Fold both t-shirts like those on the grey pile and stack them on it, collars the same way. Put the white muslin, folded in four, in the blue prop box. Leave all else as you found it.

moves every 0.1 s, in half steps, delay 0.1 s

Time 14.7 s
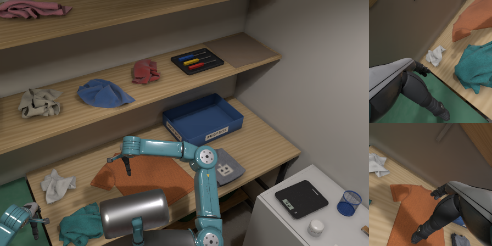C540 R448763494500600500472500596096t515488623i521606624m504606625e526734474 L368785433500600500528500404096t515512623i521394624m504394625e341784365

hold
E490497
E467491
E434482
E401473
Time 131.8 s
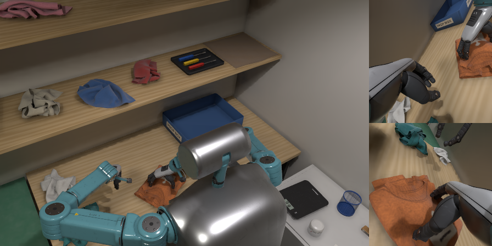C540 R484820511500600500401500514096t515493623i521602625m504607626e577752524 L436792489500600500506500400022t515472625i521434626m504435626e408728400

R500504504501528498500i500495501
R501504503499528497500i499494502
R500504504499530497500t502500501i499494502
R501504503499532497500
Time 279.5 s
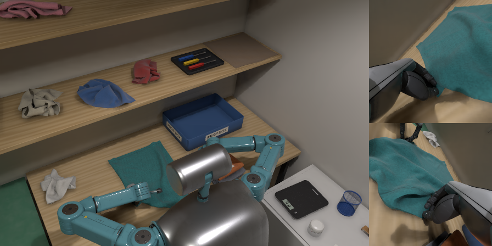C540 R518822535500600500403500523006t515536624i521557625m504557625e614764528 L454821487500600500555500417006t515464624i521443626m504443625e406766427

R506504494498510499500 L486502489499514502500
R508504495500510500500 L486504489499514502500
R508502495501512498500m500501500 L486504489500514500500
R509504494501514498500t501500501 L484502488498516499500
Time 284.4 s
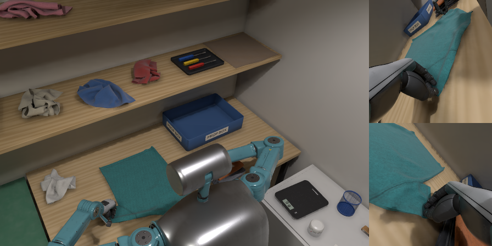C540 R525822526500600500428500570000t515540624i521556625m504555625e614768527 L429821464500600500468500405006t515463624i521443625m504443625e404761373

R503504502500490500500 L491504485498504499500
R503504502500492500500 L490504486500504500500m501499500
R503504499500492500500 L491504487499504502500
R502504501498492499500 L493504489497504501500
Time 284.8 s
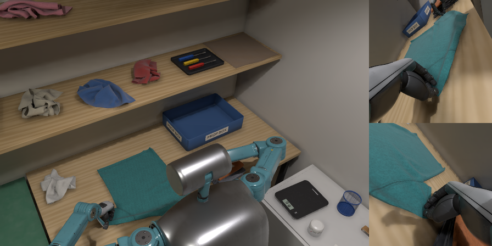C540 R525822526500600500424500565000t516540624i521556625m504555625e616767526 L427821461500600500465500406006t515463624i521443625m504443625e405761370

R502504501498494499500 L495504490498504499500
R502504501500496500500 L495504492m500500501
Lt500501501
hold
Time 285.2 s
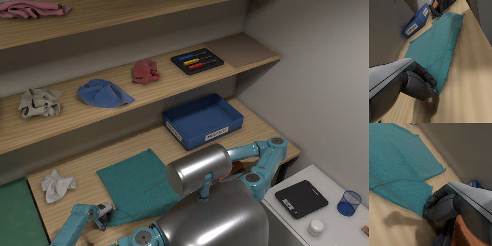C540 R525822526500600500421500561001t516540624i521556625m504555625e617767525 L426821459500600500463500407006t515463624i521442625m504442625e405761368

Lm500501500
Lt500501500m499500500
L498494499497502501500t500507499i499494500m500493500
L500478500497506501500t500513499i499489500m500487500
L501472503500510500500t500510500i499489500
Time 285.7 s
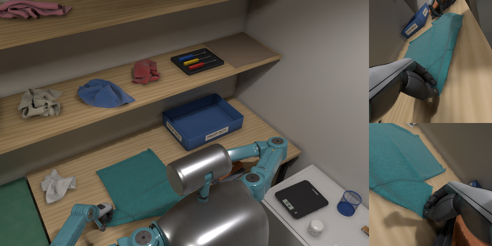C540 R525822526500600500421500561001t516540624i521556625m504555625e617767525 L426821459500600499462499408010t515466625i521441625m504441625e405761368

L503474507500512500500t500504500i500495500m500496500
L502482508500516500500
L502488511500518500500i501501500
L504494512500518500500m500501500
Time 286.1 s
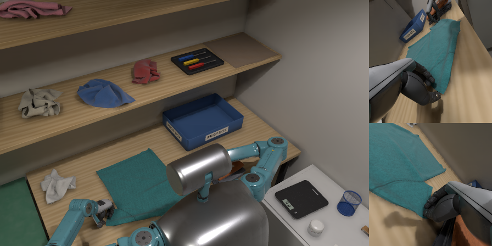C540 R525822526500600500421500561000t516540624i521556625m504555625e617767525 L427816460500600499454499411028t515474624i520432625m504431625e405760370

L505496515500518500500
L504496517500520500500
L504498517500520500500
L505502515500518500500
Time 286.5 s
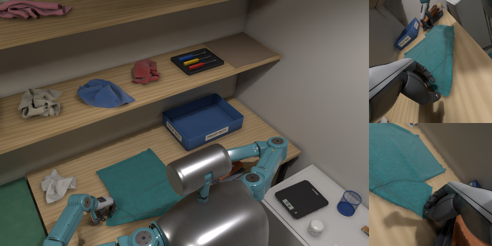C540 R525822526500600500421500561000t516540624i521556625m504555625e617767525 L427814463500600500442499419027t515474624i521432625m504432625e403760375

L506506513500516500500
L506510513500514500500
L504514512500514500500
L504510509500510500500
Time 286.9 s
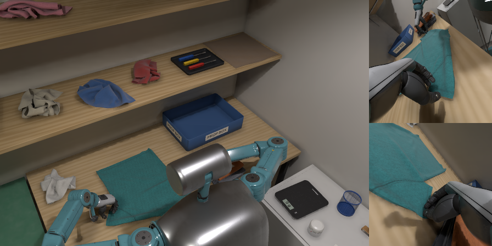C540 R525822526500600500421500561000t516540624i521556625m504555625e617767525 L428815466500600500432499427027t515474624i521432625m504432625e402760380

hold
L500502500
hold
hold
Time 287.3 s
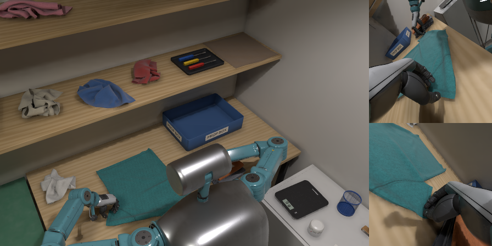C540 R525822526500600500421500561000t516540624i521556625m504555625e617767525 L429817467500600500429499430027t515474624i521432625m504432625e401761382

hold
L500502500
L503510499
L504518498
L506520499
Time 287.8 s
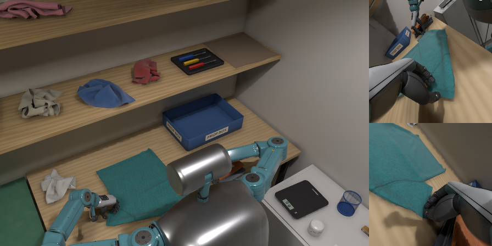C540 R525822526500600500421500561000t516540624i521556625m504555625e617767525 L429818467500600500429499430027t515474624i521432625m504432625e401761382

L504514498
L503502499
L500498500
L500502500
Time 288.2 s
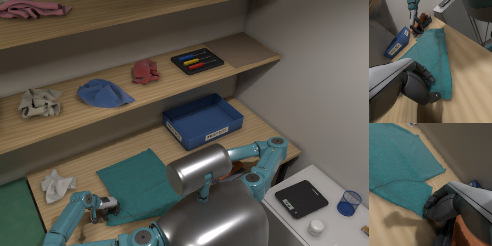C540 R525822526500600500421500561000t516540624i521556625m504555625e617767525 L430820466500600500429499430027t515474624i521432625m504432625e401762382

L500506500
L500506500
L499504502
L500504500
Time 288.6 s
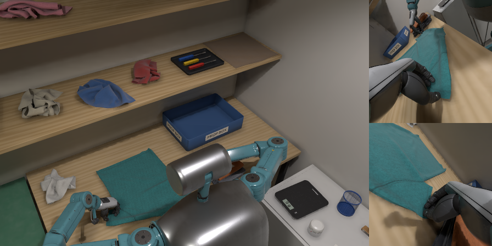C540 R525822526500600500421500561000t516540624i521556625m504555625e617767525 L430821466500600500429499430027t515474624i521432625m504432625e401762382

L500504500
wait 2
L502504501t500497500i500504500m500504500
L502504504t500496500i500505500m500505500
L504504505t500496500i500505500m500505500
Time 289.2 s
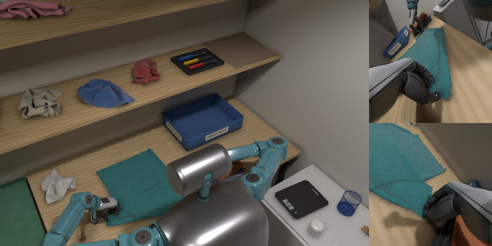C540 R525822526500600500421500561000t516540624i521556625m504555625e617767525 L430822466500600500429500430025t515474624i521433625m504433625e401762382

L504504505t500496500i500506500m500505500
L504504505t500496500i500505500m500505500
L504506505t500496500i500506500m500505500
L503506502t500496500i500506500m500505500
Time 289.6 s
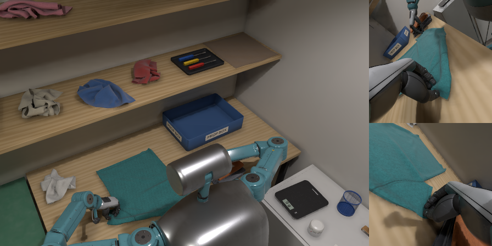C540 R525822526500600500421500561000t516540624i521556625m504555625e617767525 L431822468500600500429500430013t515469624i521440626m504440625e401762383

L503506502t500496500i500506500m500505500
L503506502t500496500i500506500m500505500
L502506501t500495500i500506499m500505500
L500506500t500495500i500507498m500505500
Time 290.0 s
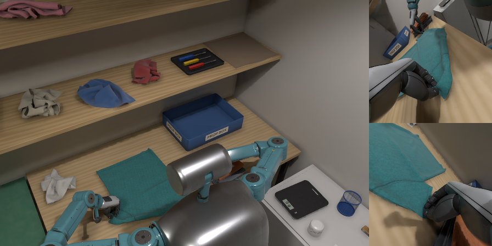C540 R525822526499600500421500561001t516540624i521556625m504555625e617767525 L432822469500600500429500429003t515464624i521447626m504446625e401762384

Lt500495500m500505500
Lt500496499i499503499m500501499
Lt501482493i498512495m500505497
Lt503470486i497520490m501510494
Lt505464481i497525487m501512493
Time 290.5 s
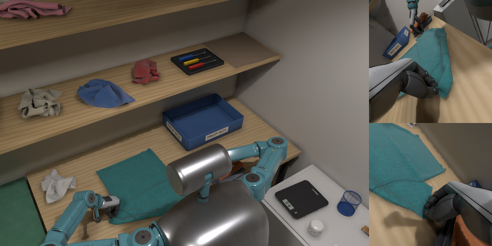C540 R525822526500600500421500561001t516540624i521556625m504555625e617767525 L432822469500600500429500430000t515462625i521449626m504451625e401762385

hold
Lt505465482
hold
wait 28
L500488500
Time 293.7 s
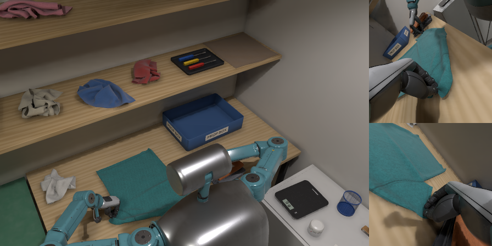C540 R525822526500600500421500561001t516540624i521556625m504555625e617767525 L432822469500600500429500430000t515461624i521450625m505451625e401762385

L502472501
L503458502
L503450502
L505446503
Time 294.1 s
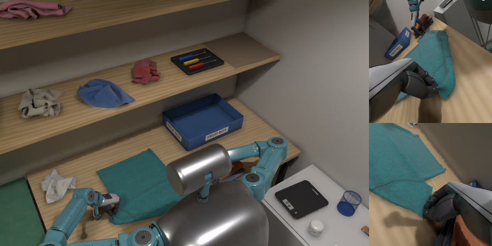C540 R525822526500600500421500561001t516540624i521556625m504555625e617767525 L432817469499600500429499430000t515461624i521450626m505451625e401761384

L505444503
L507442507
L509442508
L511442509
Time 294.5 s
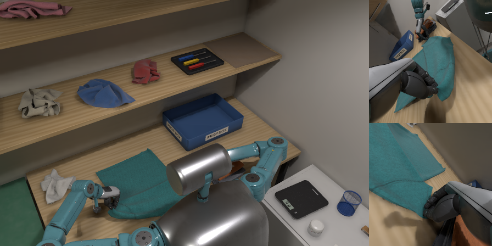C540 R525822526500600500421500561001t516540624i521556625m504555625e617767525 L433804469499600500429500430000t515461624i521450626m505451625e401758385

L512444510
L512448510
L512452510e500476519
L511456512
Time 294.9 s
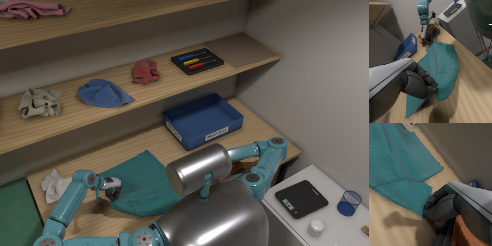C540 R525822526500600500421500561001t516540624i521556625m504555625e617767525 L436792471500600500429499430000t515461624i521450626m505451625e400755388

L512464510
L507480507
hold
hold
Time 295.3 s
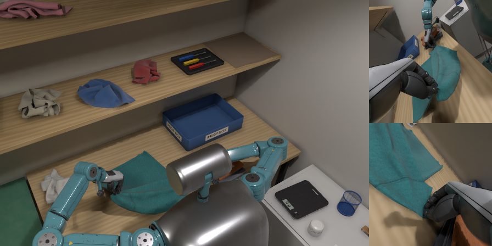C540 R525822526500600500421500561001t516540624i521556625m504555625e617767525 L438785473499600500429499430000t515461624i521450626m505451625e400751392

L500500500
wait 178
L507484504
L514466509
L519454512
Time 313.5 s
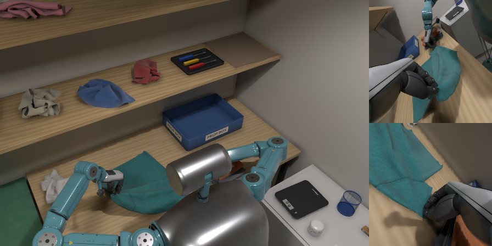C540 R525822526500600500421500561001t516540624i521556625m504555625e617767525 L439784474500600500429499430000t515461624i521450626m505451625e400751392

L520450513
L521446516
L522448514501500498500
L519452512
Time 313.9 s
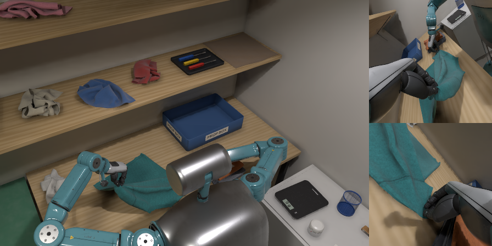C540 R525822526500600500421500561001t516540624i521556625m504555625e617767525 L443773476500600500429499430000t515461624i521450626m505451625e401746398

L515460510e508476517
L510476506
hold
hold
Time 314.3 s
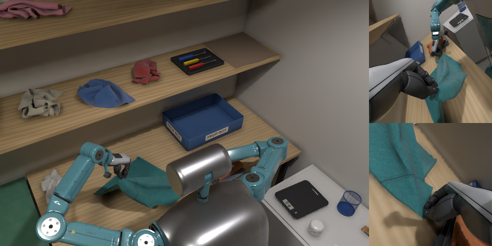C540 R525822526500600500421500561001t516540624i521556625m504555625e617767525 L446765478500600500429500430000t515461624i521450626m505451625e402742402

hold
hold
hold
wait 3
L493510500
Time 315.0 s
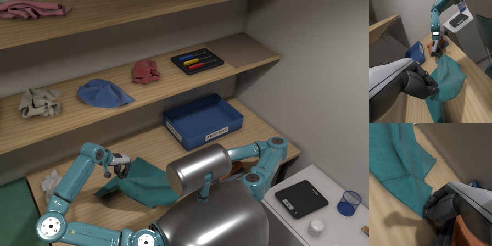C540 R525822526500600500421500561001t516540624i521556625m504555625e617767525 L446765478500600500429500430000t515461624i521450626m505451625e402742402

L487522499
L482530495
L480532494
L480536494
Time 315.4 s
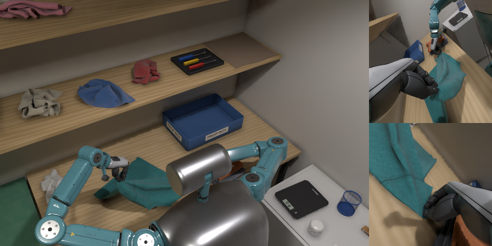C540 R525822526500600500421500561001t516540624i521556625m504555625e617767525 L443770478500600500429500430000t515461624i521450626m505451625e401744400

L480538494
L480540494
L480542494
L483546494
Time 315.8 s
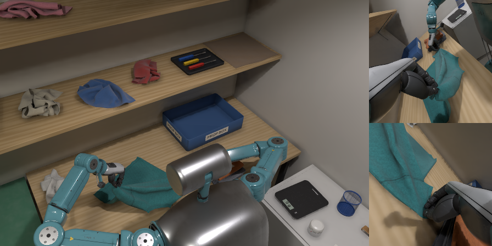C540 R525822526500600500421500561001t516540624i521556625m504555625e617767525 L439778476500600500429500430000t515461624i521450626m505451625e400749396

L483548494
L483548494e500510481
L483548494e501508484
L484550492e500516481
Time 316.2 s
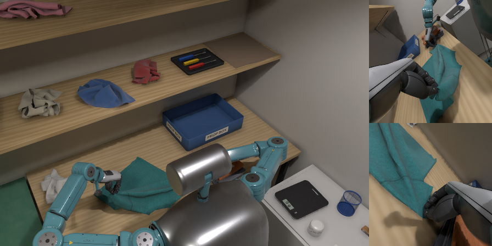C540 R525822526500600500421500561001t516540624i521556625m504555625e617767525 L435788475500600500429500430000t515461624i521450626m505451625e400752392

L486552491
L486550491
L489550491
L491548492
